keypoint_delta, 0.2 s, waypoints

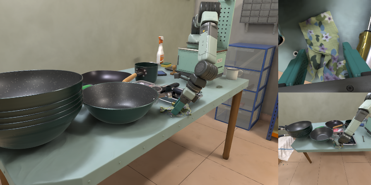R 180 391 889, -48 86 15, 29 0 96, 65. Camera 1110, 1 33 94, 100 -2 0

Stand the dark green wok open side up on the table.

R500500500511500538488500462
